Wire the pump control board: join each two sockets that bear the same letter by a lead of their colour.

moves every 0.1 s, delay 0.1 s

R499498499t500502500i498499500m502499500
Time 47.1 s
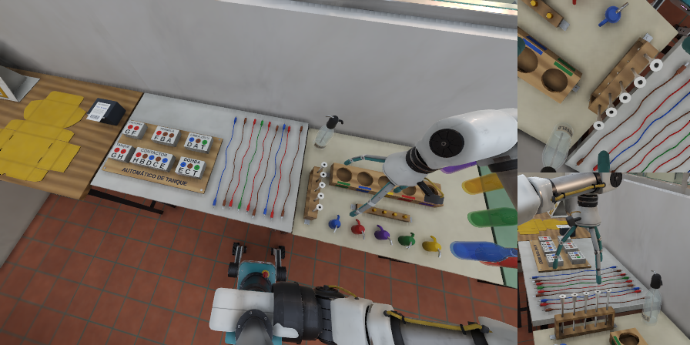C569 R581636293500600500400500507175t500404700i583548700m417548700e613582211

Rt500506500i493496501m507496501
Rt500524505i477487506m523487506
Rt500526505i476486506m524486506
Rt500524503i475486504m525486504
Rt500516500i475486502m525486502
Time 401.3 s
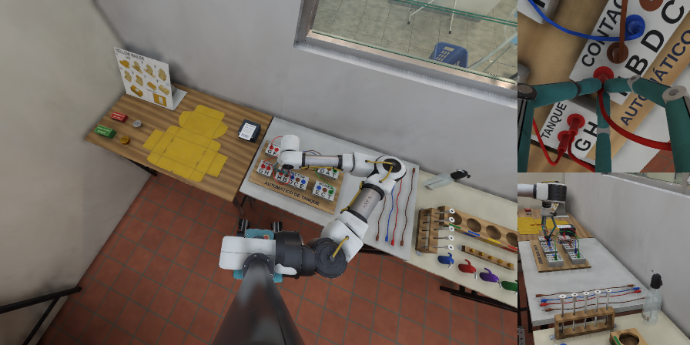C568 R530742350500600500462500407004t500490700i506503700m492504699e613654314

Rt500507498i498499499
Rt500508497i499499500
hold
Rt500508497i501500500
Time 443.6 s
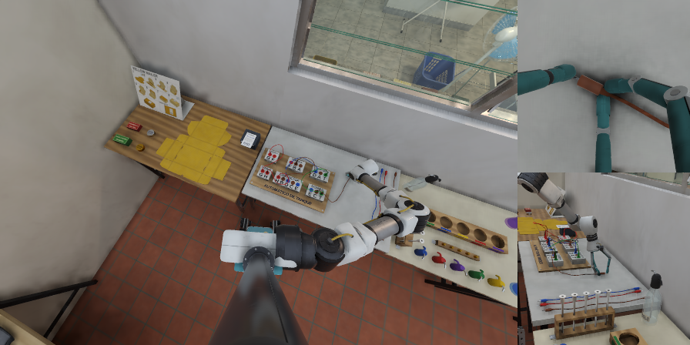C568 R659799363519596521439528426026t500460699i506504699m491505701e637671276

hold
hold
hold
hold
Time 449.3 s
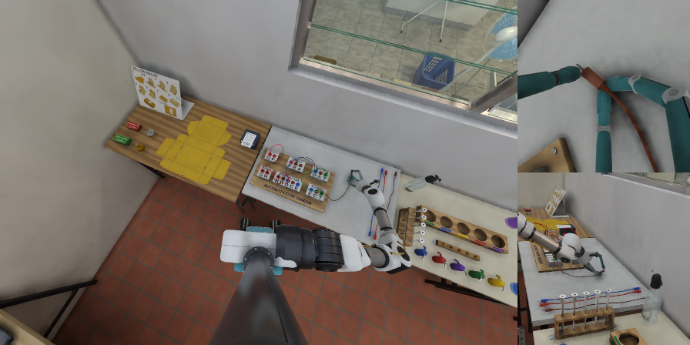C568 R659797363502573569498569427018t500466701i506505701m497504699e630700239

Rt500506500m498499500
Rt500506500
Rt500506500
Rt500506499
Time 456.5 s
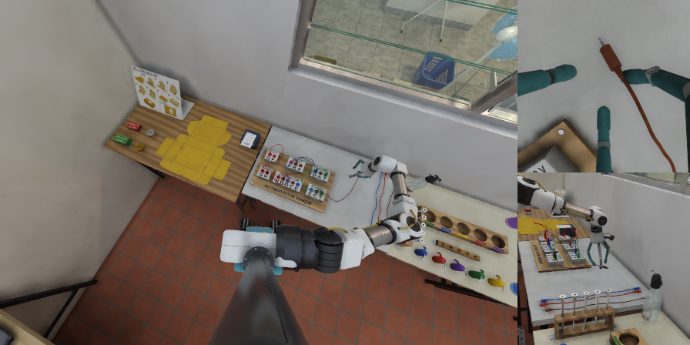C568 R658785362500598518497518402049t500460700i522513700m476514700e635684267

R499497499i495497500m505497500
Ri495497499m505497499
Ri495497499m506497499
hold
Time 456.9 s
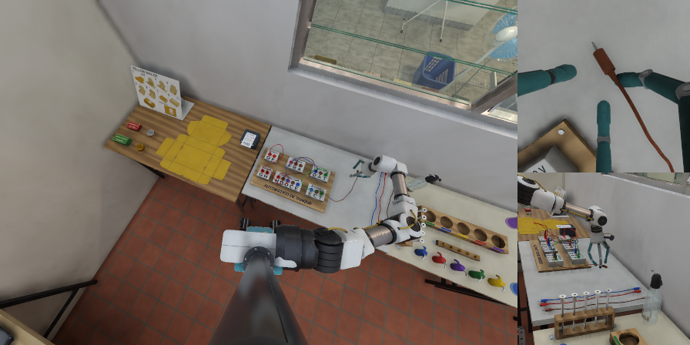C568 R658785362500598518497518402039t500460700i516509700m483510700e635684267

hold
hold
hold
hold
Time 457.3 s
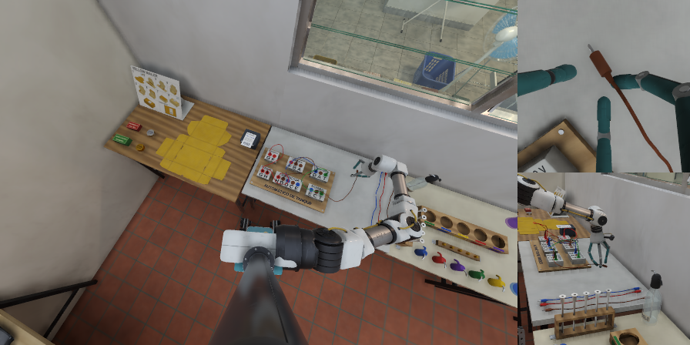C568 R659785362500598518497518402034t500460700i513508699m487508699e635684267

R499487499
R499475499
R499459499
R498448498
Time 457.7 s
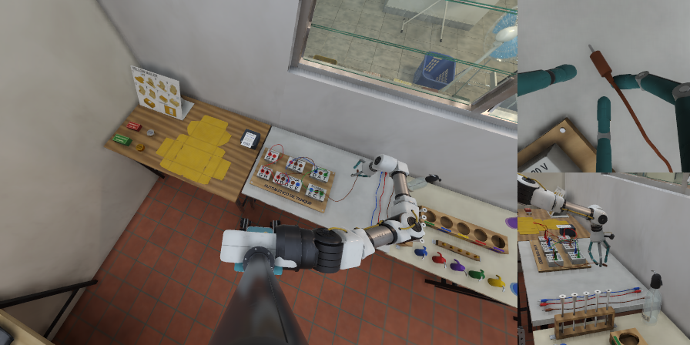C568 R659782362501598518497518402034t500460700i513508699m487508699e636682266

R498440499
R498435499
R498433499
R498431499
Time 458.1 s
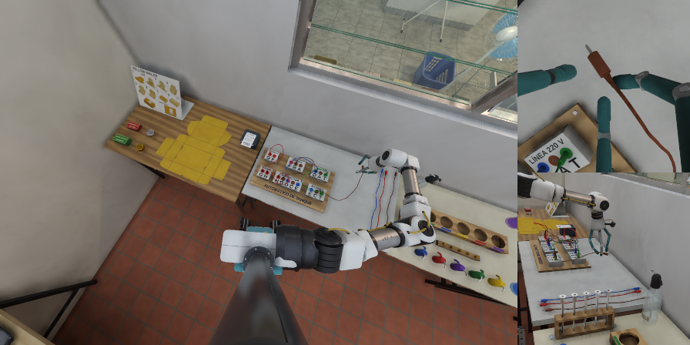C568 R659765363501598518497518402034t500460700i513508699m487508699e639674263

R499431499
R499432499
R499436498
R498442498
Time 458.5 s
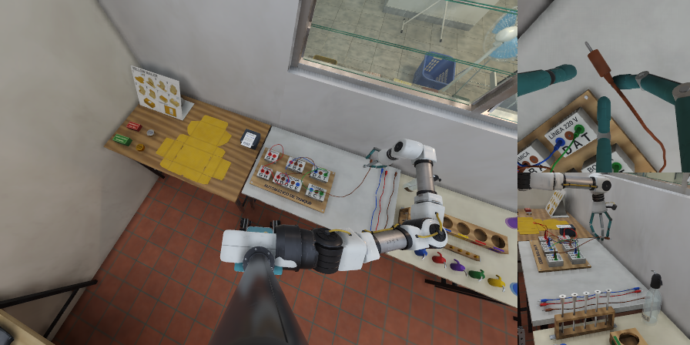C568 R659743363501598518497518402034t500460700i513508699m487508699e641666261

R498460498
R498478499
R499491499
hold
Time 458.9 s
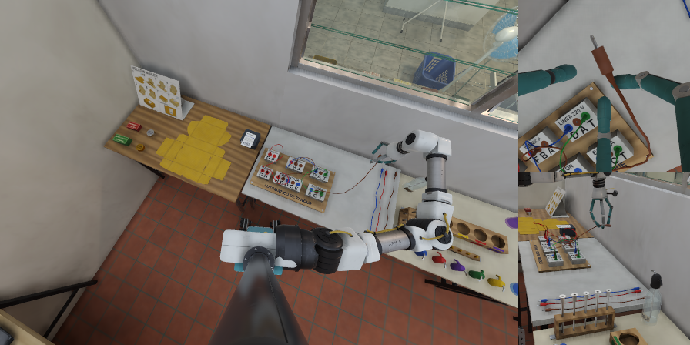C568 R659729362501598518497518402034t500460700i513508699m487508699e641663261

hold
hold
hold
hold
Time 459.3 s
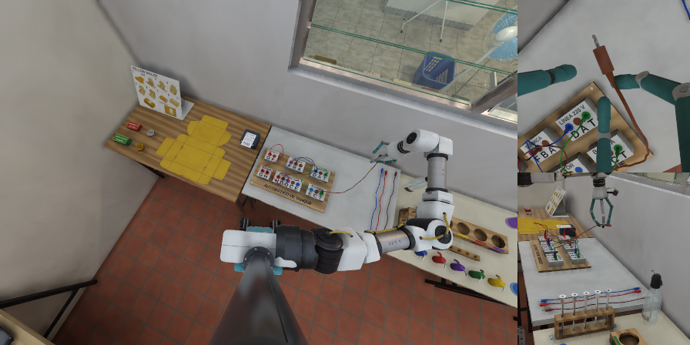C568 R659728362501598518497518402034t500460700i513508699m487508699e641663262

R498499499
hold
hold
hold
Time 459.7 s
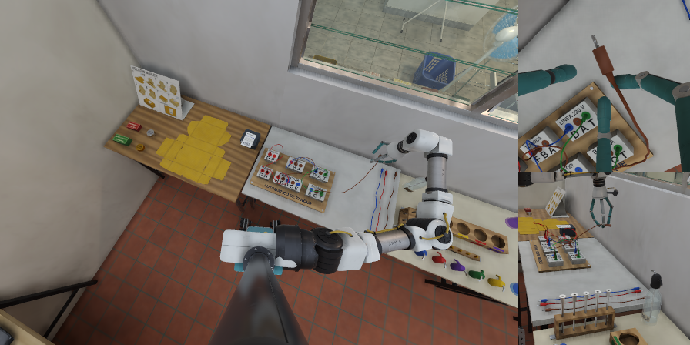C568 R659728362501598518497518402034t500460700i513508699m487508699e641663262

hold
hold
hold
R497498499
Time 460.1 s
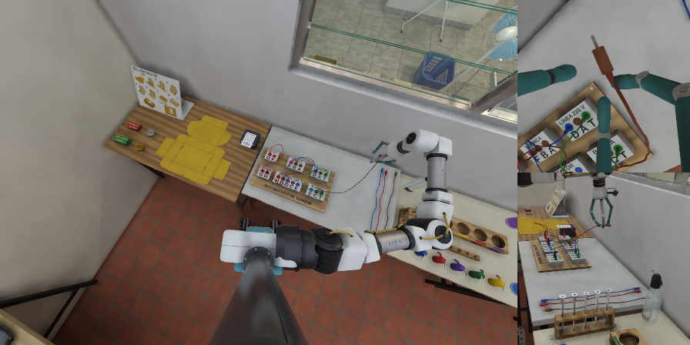C568 R658728362501598518497518402034t500460700i513508699m487508699e641663262

R496498499500498500500
R493498498500495501500
R490499498501492501500
R486499497501489502500
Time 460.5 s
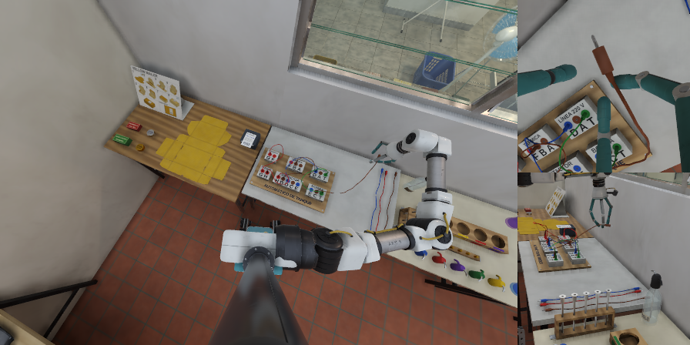C568 R657729362499598518500518402034t500460700i513508699m487508699e641663261

R483500497502487502500
R479500496502484503500
R475501495503481504500e502493492
R472501494504479505500e502491492
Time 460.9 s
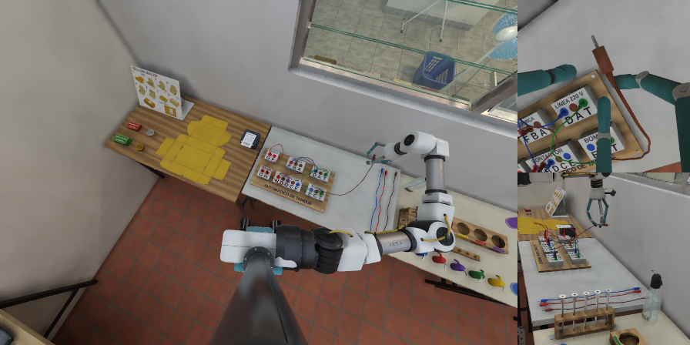C568 R652729362494598519515520403034t500460700i513508699m487508699e641663260

R469501493504477506500
R466501491505475506500
R463502489506473507500
R460502487508472508500
